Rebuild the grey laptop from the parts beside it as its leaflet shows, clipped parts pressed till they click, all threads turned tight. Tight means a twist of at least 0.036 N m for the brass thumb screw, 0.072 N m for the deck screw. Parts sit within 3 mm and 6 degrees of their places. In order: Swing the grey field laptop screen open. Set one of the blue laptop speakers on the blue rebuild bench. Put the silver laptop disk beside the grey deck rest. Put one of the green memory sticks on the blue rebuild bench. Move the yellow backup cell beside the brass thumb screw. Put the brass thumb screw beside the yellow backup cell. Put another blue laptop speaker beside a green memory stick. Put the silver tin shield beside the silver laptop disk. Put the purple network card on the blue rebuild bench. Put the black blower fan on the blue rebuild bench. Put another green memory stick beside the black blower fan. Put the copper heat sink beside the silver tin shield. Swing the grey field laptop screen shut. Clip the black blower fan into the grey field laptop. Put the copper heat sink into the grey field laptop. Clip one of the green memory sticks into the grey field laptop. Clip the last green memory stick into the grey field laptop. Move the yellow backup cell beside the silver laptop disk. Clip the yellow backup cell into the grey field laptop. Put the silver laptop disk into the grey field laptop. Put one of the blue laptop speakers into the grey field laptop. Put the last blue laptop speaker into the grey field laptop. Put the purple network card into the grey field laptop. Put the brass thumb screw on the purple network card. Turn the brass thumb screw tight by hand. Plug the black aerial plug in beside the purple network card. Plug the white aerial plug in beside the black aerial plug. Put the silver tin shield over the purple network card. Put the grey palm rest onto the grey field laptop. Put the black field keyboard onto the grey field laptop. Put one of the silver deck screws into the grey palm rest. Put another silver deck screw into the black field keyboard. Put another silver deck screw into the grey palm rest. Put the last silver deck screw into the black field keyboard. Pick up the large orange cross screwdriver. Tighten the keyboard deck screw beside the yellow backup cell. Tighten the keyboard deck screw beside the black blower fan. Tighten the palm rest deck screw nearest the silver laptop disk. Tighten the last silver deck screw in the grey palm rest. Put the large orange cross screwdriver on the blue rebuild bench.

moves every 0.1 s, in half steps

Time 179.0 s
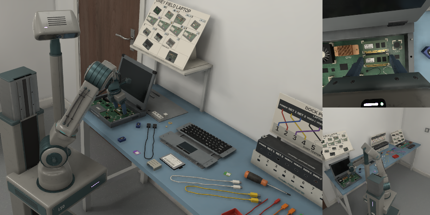C529 R470743681523595520564500423071e453652589

R497488501
hold
hold
Re495498502
Re480492507
Re464486512
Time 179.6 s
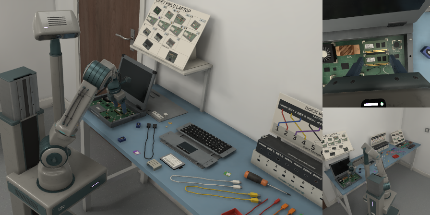C529 R470742681523595520565500424071e450651589

R500500500e458484513
Re460486514
Re463486513
Re466490511
hold
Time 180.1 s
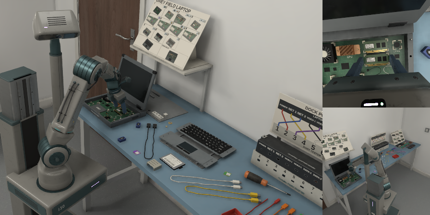C529 R470742681523595520564500424071e440647592

hold
hold
R500486500
R501470498499502502500
R506454494503510504500
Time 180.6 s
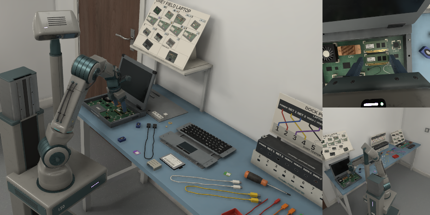C529 R470739681523596519564500423071e439646591

R513448489503522506460
R525456480505544512460
R538472473508564518468
R545484465509576521500
R548490460507582520500
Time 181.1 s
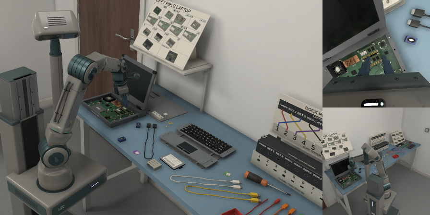C529 R478730675519597516523511403030e437645588

R549494461505586519500
R549494461505586519500
R548494463505586516500
R549494461503588515500
R552494465503588515500e511506509
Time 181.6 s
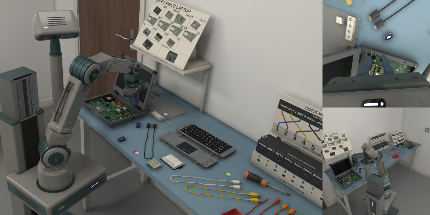C529 R491728664512599508445514418030e440645587

R556496470504586514500
R564498481502586513500
R578504489500588512500
R587508501500588509500
R591510505500588509500
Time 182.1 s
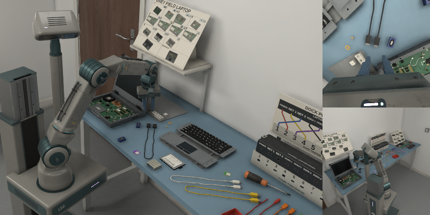C529 R510728660506600503401506484030e449651593

R595510507501588507500
R595512507501586507500
R585518509499578506500
R572526506497566505500
R548536504499546502500
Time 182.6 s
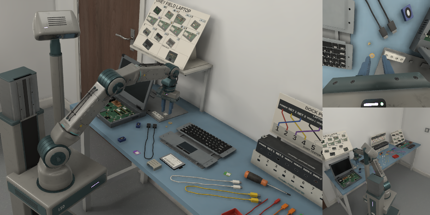C529 R533733662500600499417501555030e465667605

R524544502500526500500
R509538500
R503528499500502500500
R500512500
hold
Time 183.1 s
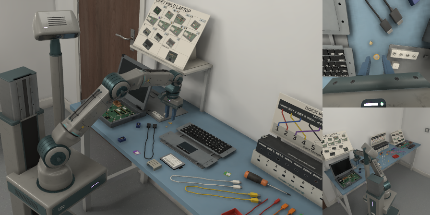C529 R536741662500600499424501565030e468671607

hold
hold
R501486498
R501472498500502500500
R498460499503514499500
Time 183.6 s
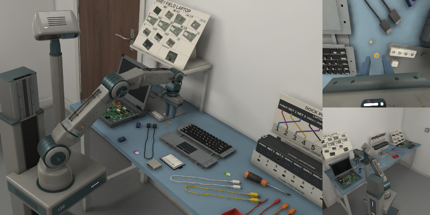C529 R536737662500600500425501566030e468670607

R499456502504528500500
R499466502507550499500
R501484503511570501500
R502494501512580502500
R502500501513584505500
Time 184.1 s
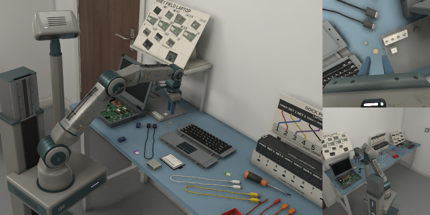C529 R536731662502600508472493596030e465667605

R501502503515586506500
R501500503516586509500
R501500503516586512500
R501500503515586513500
R503498504515584518500
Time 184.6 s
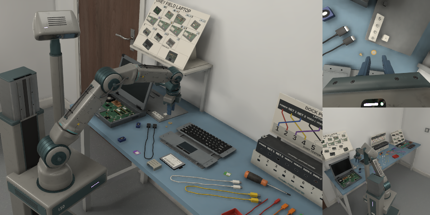C529 R536732663504598520550481585030e461663604

R502498505518584521500e491494504
R503502506517582528500
R500500509517580530500
R503504506515574531500
R503510506513564530500
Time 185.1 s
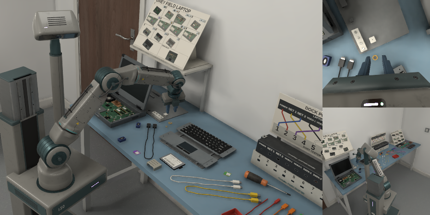C529 R537732665499594533596492526030e461663604

R502524505508546523500
R501536503504528514500
R499534502503512506500
R500526500
hold
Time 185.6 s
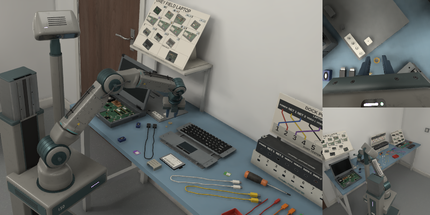C529 R537740666497593537600500508030e463665605

hold
R500500500
hold
R500502500
R500510500
R500522500
R500532500
